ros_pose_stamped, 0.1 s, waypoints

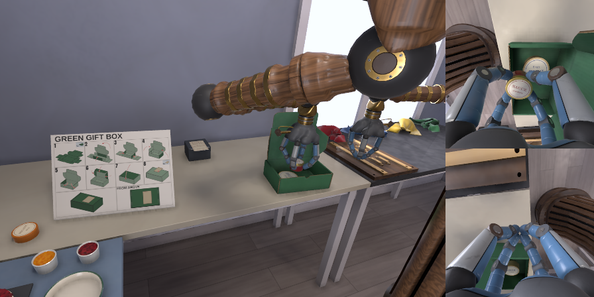R 481 -285 141, 0 0 -100, -62 78 0, 6, tips 0 -13 179, 13 0 179, 0 13 179, -13 0 179. L 509 34 134, 0 1 -100, 79 62 0, 47, tips 0 32 178, 34 0 178, 0 -34 178, -32 1 178. Base. Camera -239 662 632, 84 -32 -44, -34 -94 4
right_pose: {position: {x: 0.4811, y: -0.2850, z: 0.1405}, orientation: {x: -0.330, y: 0.944, z: 0.000, w: 0.001}}
right_gripper: {position: 0.0063}
right_thumb: {thumb_x: 0.0000, thumb_y: -0.0128, thumb_z: 0.1793}
right_index: {index_x: 0.0127, index_y: 0.0002, index_z: 0.1793}
right_middle: {middle_x: 0.0000, middle_y: 0.0130, middle_z: 0.1791}
right_ring: {ring_x: -0.0128, ring_y: 0.0000, ring_z: 0.1792}
left_pose: {position: {x: 0.5086, y: 0.0344, z: 0.1336}, orientation: {x: -0.436, y: -0.900, z: -0.003, w: 0.003}}
left_gripper: {position: 0.0468}
left_thumb: {thumb_x: 0.0000, thumb_y: 0.0322, thumb_z: 0.1782}
left_index: {index_x: 0.0339, index_y: 0.0005, index_z: 0.1779}
left_middle: {middle_x: 0.0002, middle_y: -0.0342, middle_z: 0.1784}
left_ring: {ring_x: -0.0325, ring_y: 0.0007, ring_z: 0.1783}
base: {forward: 0.0000, left: 0.0000, turn_left: 0.000}

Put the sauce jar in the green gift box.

right_pose: {position: {x: 0.4808, y: -0.2845, z: 0.1410}, orientation: {x: -0.330, y: 0.944, z: 0.000, w: 0.001}}
right_gripper: {position: 0.0032}
right_thumb: {thumb_x: 0.0000, thumb_y: -0.0111, thumb_z: 0.1778}
right_index: {index_x: 0.0116, index_y: 0.0008, index_z: 0.1787}
right_middle: {middle_x: 0.0000, middle_y: 0.0114, middle_z: 0.1783}
right_ring: {ring_x: -0.0122, ring_y: -0.0001, ring_z: 0.1789}
left_pose: {position: {x: 0.5171, y: -0.0006, z: 0.1336}, orientation: {x: -0.436, y: -0.900, z: -0.001, w: -0.001}}
left_gripper: {position: 0.0329}
left_thumb: {thumb_x: 0.0000, thumb_y: 0.0194, thumb_z: 0.1725}
left_index: {index_x: 0.0153, index_y: 0.0004, index_z: 0.1694}
left_middle: {middle_x: 0.0003, middle_y: -0.0138, middle_z: 0.1697}
left_ring: {ring_x: -0.0118, ring_y: 0.0003, ring_z: 0.1688}
base: {forward: 0.0000, left: -0.0001, turn_left: 0.001}
